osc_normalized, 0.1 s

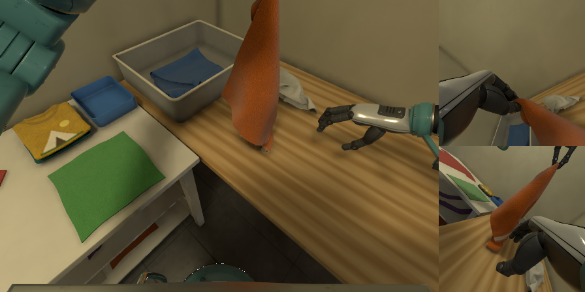R 448 -285 172, 19 28 -94, 53 78 34, 60, tips 15 9 124, 21 85 126, 4 85 125. L 544 -71 452, 38 -17 -91, -83 38 -42, 0, tips 14 -38 126, 21 -52 126, 5 -51 127. Base. Head 0 54. Camera 152 0 544, 58 0 -81, 0 -100 0

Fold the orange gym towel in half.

[0.000, 0.000, 0.000, 0.000, 0.000, 0.000, -0.26, 0.000, 0.000, 0.000, 0.000, 0.000, 0.000, 0.000, 0.000, 0.000, 0.000, 0.000, 0.000, 0.000, 0.000, 0.000, 1.00, 0.000, 0.000, 0.000, 0.000, 0.000, 0.000, 0.000, 0.000, 0.000, 0.000, 0.000, 0.000, 0.000, 0.000]
